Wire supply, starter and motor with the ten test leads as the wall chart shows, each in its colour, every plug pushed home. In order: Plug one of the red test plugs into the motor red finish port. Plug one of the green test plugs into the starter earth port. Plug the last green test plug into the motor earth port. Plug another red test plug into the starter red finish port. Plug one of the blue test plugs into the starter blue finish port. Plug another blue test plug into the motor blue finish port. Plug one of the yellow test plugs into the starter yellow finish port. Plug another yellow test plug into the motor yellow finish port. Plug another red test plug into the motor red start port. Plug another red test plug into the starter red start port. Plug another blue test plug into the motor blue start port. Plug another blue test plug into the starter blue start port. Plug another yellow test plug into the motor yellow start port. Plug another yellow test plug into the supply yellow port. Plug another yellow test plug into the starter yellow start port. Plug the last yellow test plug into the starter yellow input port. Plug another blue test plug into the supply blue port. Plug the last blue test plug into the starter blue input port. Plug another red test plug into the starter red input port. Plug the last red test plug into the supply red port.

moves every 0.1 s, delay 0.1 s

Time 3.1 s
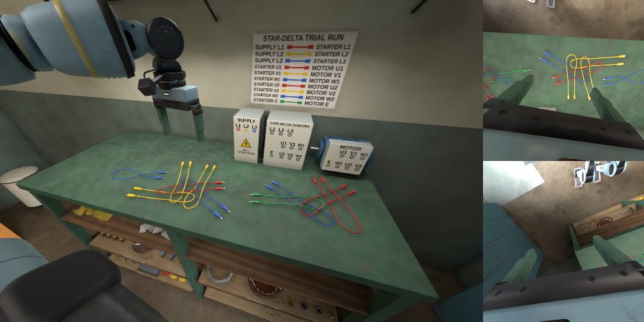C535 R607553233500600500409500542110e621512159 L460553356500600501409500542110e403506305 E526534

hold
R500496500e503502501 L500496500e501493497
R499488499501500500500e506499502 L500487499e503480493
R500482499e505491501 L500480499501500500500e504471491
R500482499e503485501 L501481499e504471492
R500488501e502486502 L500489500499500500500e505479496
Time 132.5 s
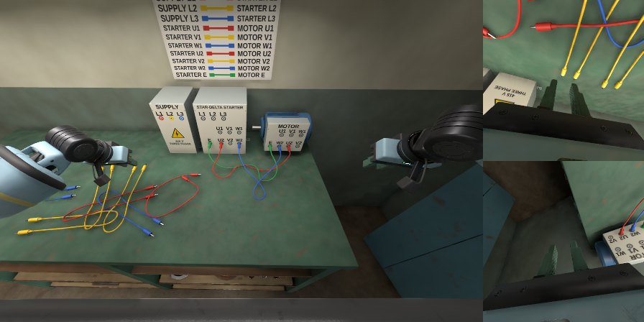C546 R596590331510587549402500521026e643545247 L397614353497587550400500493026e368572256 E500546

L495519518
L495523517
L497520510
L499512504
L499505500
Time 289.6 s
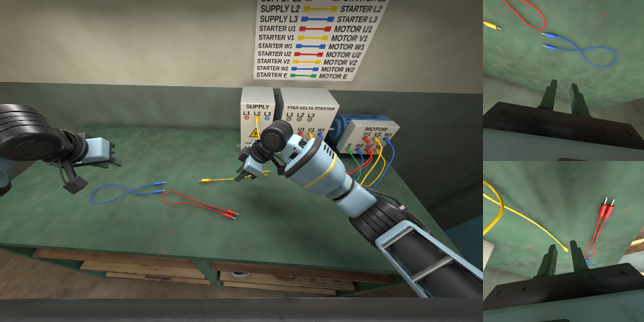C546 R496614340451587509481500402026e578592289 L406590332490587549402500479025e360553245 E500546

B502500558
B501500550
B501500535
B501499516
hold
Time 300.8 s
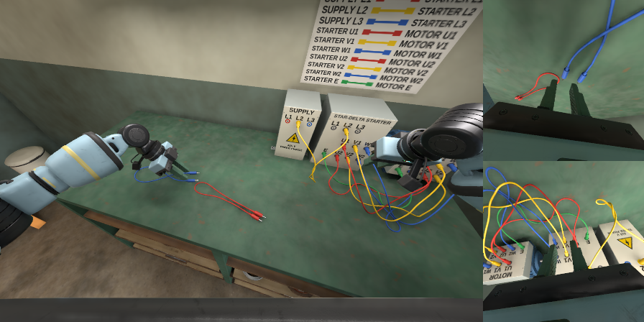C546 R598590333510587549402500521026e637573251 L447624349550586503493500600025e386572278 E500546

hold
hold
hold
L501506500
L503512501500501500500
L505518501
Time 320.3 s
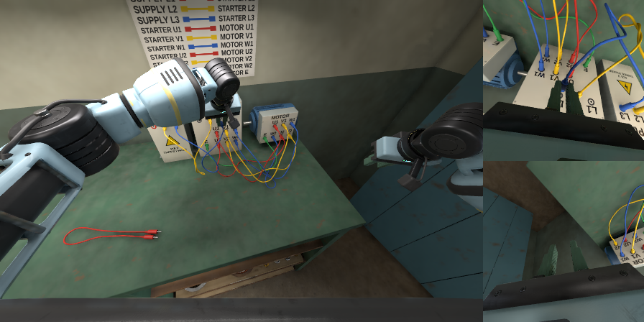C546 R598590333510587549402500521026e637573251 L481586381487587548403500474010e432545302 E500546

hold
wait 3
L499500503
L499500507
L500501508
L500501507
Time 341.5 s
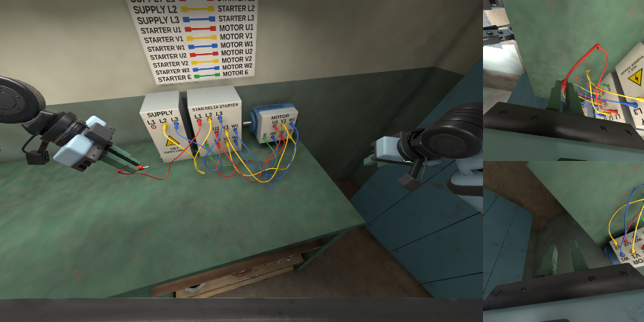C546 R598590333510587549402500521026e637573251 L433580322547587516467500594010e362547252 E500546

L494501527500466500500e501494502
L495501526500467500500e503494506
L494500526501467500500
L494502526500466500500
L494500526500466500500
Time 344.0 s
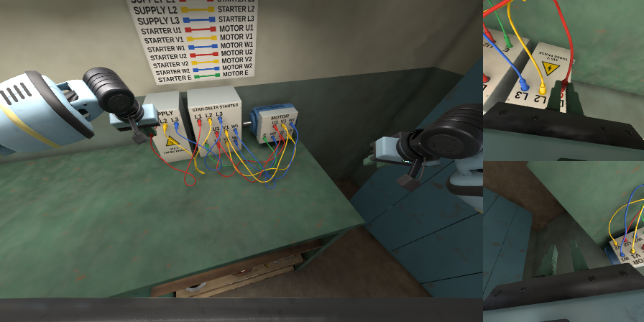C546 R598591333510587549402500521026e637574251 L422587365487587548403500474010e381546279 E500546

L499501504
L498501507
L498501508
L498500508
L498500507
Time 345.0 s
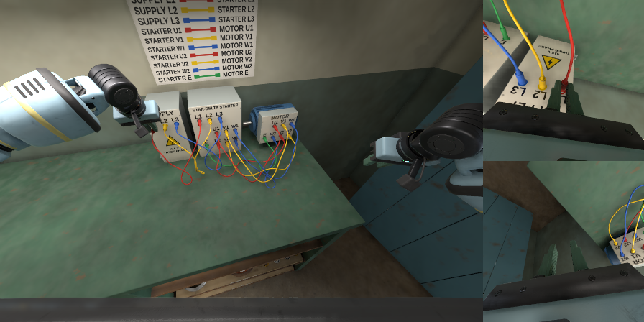C546 R598591333510587549402500521026e637574251 L420587372487587547403500474010e384546283 E500546

L497501510
hold
L498500504
L499500500
hold
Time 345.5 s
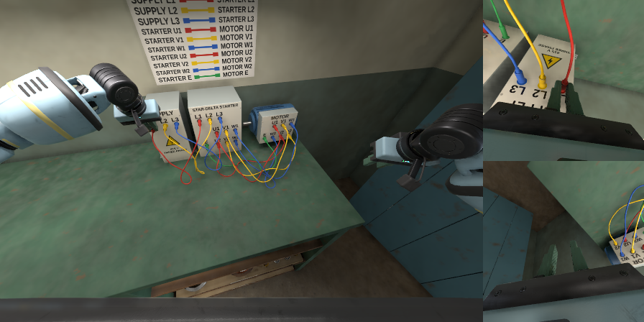C546 R598591333510587549402500521026e637574251 L420587372487587547403500474010e384546283 E500546

L500500500
hold
hold
L499500501500500500514
L499499500500500500516
L501494496e497494497
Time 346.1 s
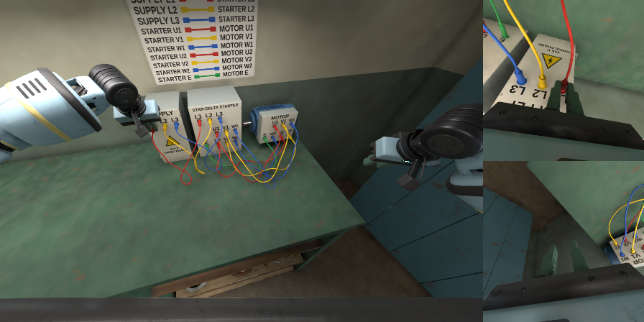C546 R598591333510587549402500521026e637574251 L420587373487587548403500474018e384547283 E500546

L502488490
L500484477500502500500
L497486465500505500500
L490500457500508500500
L484516454500510500500
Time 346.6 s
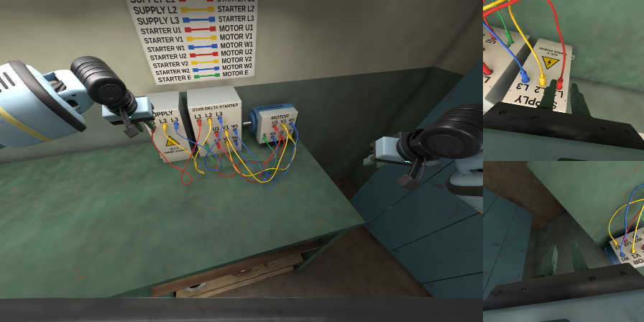C546 R598591333510587549402500521026e637573251 L420581363489587549403500478026e378544277 E500546

L480526453500512500500
L479529453500513500500e468507447
L479530452500514500500
L480529452500513500500
L481528454499512500500
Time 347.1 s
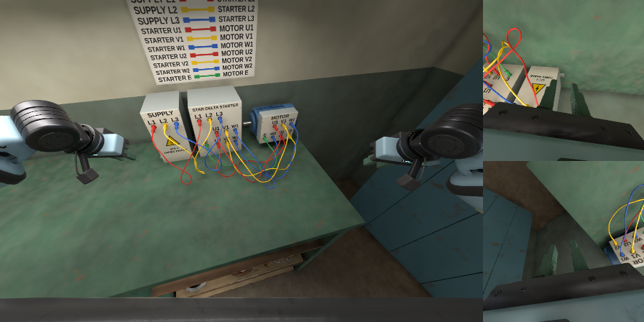C546 R598591333510587549402500521026e637573251 L410594338500586551400500500026e361548251 E500546

L483525459499511500500
L487518470499509500500
L492511481500506500500
L497505492
hold
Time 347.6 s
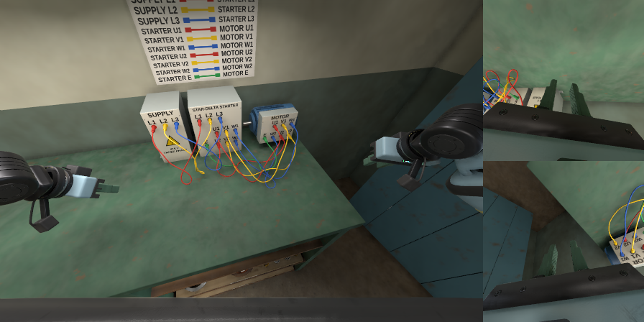C546 R598591333510587549402500521026e637574251 L403605319509586550402500518026e356548228 E500546

hold
hold
hold
hold
hold
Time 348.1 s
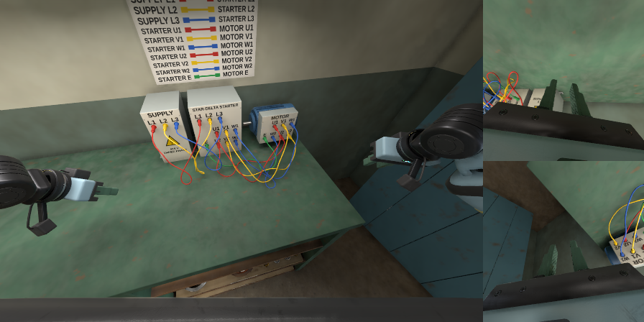C546 R598591333510587549402500521026e637574251 L402606318509586550402500518026e356548228 E500546

hold
hold
hold
hold
hold
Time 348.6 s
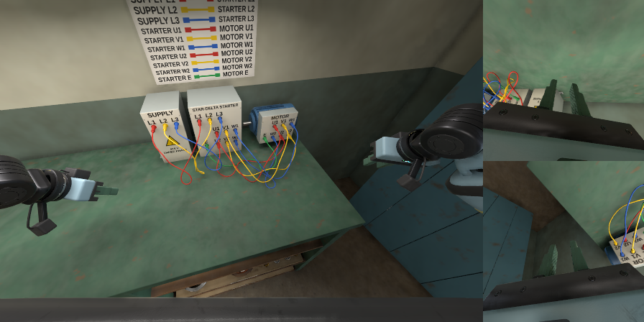C546 R598591333510587549402500521026e637574251 L402606318509586550402500518026e356548228 E500546

done
